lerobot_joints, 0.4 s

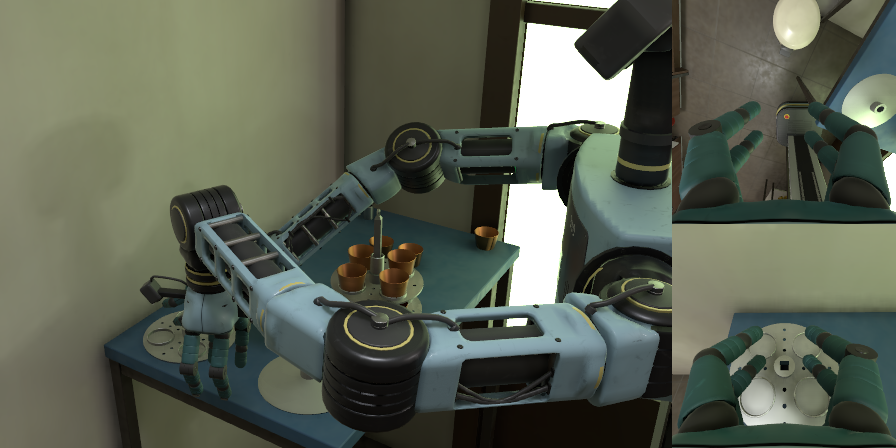R joints 88 10 -131 54 45 -47 -165, 740 -196 67, 77 -29 -57, -36 -93 0, 43, tips 19 -30 131, 19 30 131, -19 30 131, -19 -29 131. L joints 93 30 -86 77 -89 96 -43, 552 150 202, 0 0 -100, 0 -100 0, 49, tips 19 33 131, 19 -32 131, -19 -32 131, -19 32 131. Torso joints 691. Base. Camera 247 927 825, 17 -88 -45, -98 -19 0
{"right_j1.pos": 88.2, "right_j2.pos": 10.4, "right_j3.pos": -130.8, "right_j4.pos": 53.6, "right_j5.pos": 44.6, "right_j6.pos": -46.5, "right_j7.pos": -164.9, "right_grip.pos": 38, "right_thumb_x.pos": 18.6, "right_thumb_y.pos": -29.5, "right_thumb_z.pos": 131.0, "right_index_x.pos": 18.6, "right_index_y.pos": 29.6, "right_index_z.pos": 130.9, "right_middle_x.pos": -18.6, "right_middle_y.pos": 29.6, "right_middle_z.pos": 130.9, "right_ring_x.pos": -18.6, "right_ring_y.pos": -29.2, "right_ring_z.pos": 130.6, "left_j1.pos": 92.7, "left_j2.pos": 30.3, "left_j3.pos": -85.8, "left_j4.pos": 76.8, "left_j5.pos": -89.1, "left_j6.pos": 95.9, "left_j7.pos": -43.3, "left_grip.pos": 44, "left_thumb_x.pos": 18.6, "left_thumb_y.pos": 32.7, "left_thumb_z.pos": 131.3, "left_index_x.pos": 18.6, "left_index_y.pos": -32.2, "left_index_z.pos": 131.3, "left_middle_x.pos": -18.6, "left_middle_y.pos": -32.4, "left_middle_z.pos": 131.1, "left_ring_x.pos": -18.6, "left_ring_y.pos": 32.2, "left_ring_z.pos": 131.3, "t1.pos": 690.6, "forward.pos": 0.0, "left.pos": 0.0, "turn_left.pos": 0.0}

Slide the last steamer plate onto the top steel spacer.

{"right_j1.pos": 82.6, "right_j2.pos": 7.5, "right_j3.pos": -131.1, "right_j4.pos": 46.3, "right_j5.pos": 42.7, "right_j6.pos": -43.8, "right_j7.pos": -163.8, "right_grip.pos": 38, "right_thumb_x.pos": 18.6, "right_thumb_y.pos": -29.1, "right_thumb_z.pos": 130.8, "right_index_x.pos": 18.6, "right_index_y.pos": 29.5, "right_index_z.pos": 130.7, "right_middle_x.pos": -18.6, "right_middle_y.pos": 28.6, "right_middle_z.pos": 130.7, "right_ring_x.pos": -18.6, "right_ring_y.pos": -29.2, "right_ring_z.pos": 130.4, "left_j1.pos": 92.7, "left_j2.pos": 30.3, "left_j3.pos": -85.8, "left_j4.pos": 76.9, "left_j5.pos": -89.1, "left_j6.pos": 95.9, "left_j7.pos": -43.2, "left_grip.pos": 44, "left_thumb_x.pos": 18.6, "left_thumb_y.pos": 32.1, "left_thumb_z.pos": 130.9, "left_index_x.pos": 18.6, "left_index_y.pos": -32.6, "left_index_z.pos": 131.4, "left_middle_x.pos": -18.6, "left_middle_y.pos": -32.6, "left_middle_z.pos": 131.4, "left_ring_x.pos": -18.6, "left_ring_y.pos": 32.6, "left_ring_z.pos": 131.4, "t1.pos": 690.7, "forward.pos": -0.1, "left.pos": -0.1, "turn_left.pos": 0.0}
